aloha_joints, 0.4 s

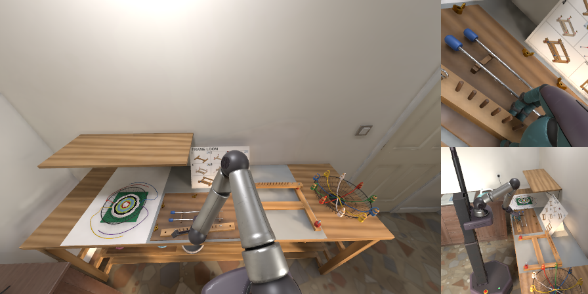R joints -3 69 33 119 44 -58 -32, 424 189 21, 0 0 -100, 100 -8 0, 30, tips 15 24 124, 24 69 125, 6 69 125, -10 40 59, -21 40 54. Torso joints 849. Base. Camera 28 139 889, 78 -15 -60, -19 -98 0
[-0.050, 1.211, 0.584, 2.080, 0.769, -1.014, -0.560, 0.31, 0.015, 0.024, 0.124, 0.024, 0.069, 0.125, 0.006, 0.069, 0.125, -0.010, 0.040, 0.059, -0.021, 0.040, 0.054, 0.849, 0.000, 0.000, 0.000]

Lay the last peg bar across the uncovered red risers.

[-0.040, 1.139, 0.610, 2.117, 0.823, -0.996, -0.586, 0.16, 0.018, 0.057, 0.113, 0.022, 0.051, 0.120, 0.005, 0.052, 0.118, -0.010, 0.041, 0.057, -0.022, 0.042, 0.050, 0.849, 0.000, 0.000, 0.000]
